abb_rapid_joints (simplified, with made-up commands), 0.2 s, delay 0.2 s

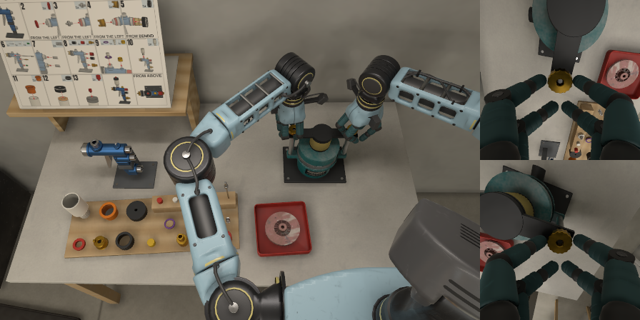R joints 108 17 -108 74 110 -83 124, 536 -62 204, 0 0 -100, 34 -94 0, 31, tips 18 -24 131, 19 24 131, -19 9 127, -19 -10 127. L joints 96 26 -90 75 -86 93 -120, 549 118 203, 0 0 -100, -98 -18 0, 31, tips 18 23 131, 19 -24 131, -19 -9 127, -19 10 127. Torso joints 650. Base. Camera -10 200 1032, 49 5 -87, 2 -100 -4
T_ROB_R: MoveAbsJ [107.6,16.6,-107.6,73.8,109.5,-83.4,123.6], v10, fine, tool0;
T_ROB_R: g_MoveTo 31.3;
T_ROB_R: Set_thumb [17.9,-23.7,130.5];
T_ROB_R: Set_index [18.6,23.8,131.2];
T_ROB_R: Set_middle [-18.6,9.2,127.2];
T_ROB_R: Set_ring [-18.6,-9.7,127.2];
T_ROB_L: MoveAbsJ [95.8,25.9,-90.2,75.3,-85.6,93.5,-120.0], v10, fine, tool0;
T_ROB_L: g_MoveTo 31.0;
T_ROB_L: Set_thumb [18.0,23.2,130.8];
T_ROB_L: Set_index [18.6,-24.0,131.0];
T_ROB_L: Set_middle [-18.6,-9.4,126.9];
T_ROB_L: Set_ring [-18.6,9.6,127.1];
Set_torso [650.3];
Set_base [0.0,0.0,0.0];

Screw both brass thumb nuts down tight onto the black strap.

T_ROB_R: MoveAbsJ [104.1,17.1,-103.6,69.8,105.6,-86.1,53.6], v80, fine, tool0;
T_ROB_R: g_MoveTo 36.9;
T_ROB_R: Set_thumb [18.9,-26.6,130.5];
T_ROB_R: Set_index [18.6,26.9,131.2];
T_ROB_R: Set_middle [-18.6,24.9,130.7];
T_ROB_R: Set_ring [-18.6,-25.2,130.8];
T_ROB_L: MoveAbsJ [96.8,25.9,-91.3,79.0,-84.4,92.6,-49.5], v80, fine, tool0;
T_ROB_L: g_MoveTo 36.5;
T_ROB_L: Set_thumb [19.0,26.3,130.9];
T_ROB_L: Set_index [18.6,-26.0,131.0];
T_ROB_L: Set_middle [-18.6,-24.8,130.3];
T_ROB_L: Set_ring [-18.6,25.1,130.6];
Set_base [-0.1,-0.1,0.0];
